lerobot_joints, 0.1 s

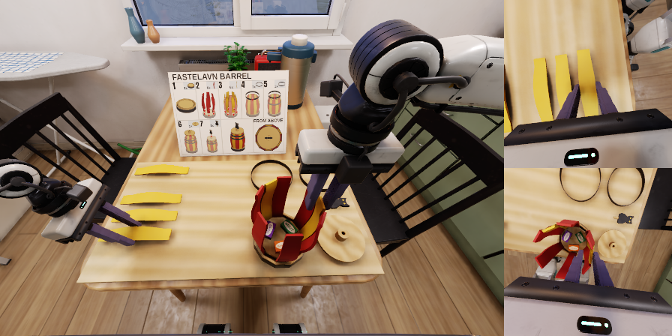R joints 101 41 -88 124 -78 93 83, 347 -134 208, 1 0 -100, 2 -100 0, 24. L joints 63 84 -84 114 -83 63 -63, 354 325 39, 1 -34 -94, -100 -3 0, 38. Torso joints 322. Base. Head 0 49. Camera 149 0 538, 66 0 -75, 0 -100 0
{"right_j1.pos": 101.3, "right_j2.pos": 40.9, "right_j3.pos": -87.7, "right_j4.pos": 124.0, "right_j5.pos": -77.9, "right_j6.pos": 93.1, "right_j7.pos": 82.7, "right_grip.pos": 19, "left_j1.pos": 63.4, "left_j2.pos": 83.7, "left_j3.pos": -83.7, "left_j4.pos": 114.3, "left_j5.pos": -82.9, "left_j6.pos": 62.8, "left_j7.pos": -63.3, "left_grip.pos": 29, "t1.pos": 321.7, "forward.pos": 0.0, "left.pos": 0.0, "turn_left.pos": 0.0, "pan.pos": -0.1, "tilt.pos": 48.7}

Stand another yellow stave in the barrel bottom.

{"right_j1.pos": 102.4, "right_j2.pos": 39.6, "right_j3.pos": -84.6, "right_j4.pos": 120.4, "right_j5.pos": -74.2, "right_j6.pos": 93.8, "right_j7.pos": 79.4, "right_grip.pos": 23, "left_j1.pos": 65.1, "left_j2.pos": 85.8, "left_j3.pos": -80.9, "left_j4.pos": 116.2, "left_j5.pos": -77.9, "left_j6.pos": 64.0, "left_j7.pos": -62.6, "left_grip.pos": 0, "t1.pos": 321.7, "forward.pos": -0.2, "left.pos": 0.0, "turn_left.pos": 0.0, "pan.pos": -0.3, "tilt.pos": 48.7}
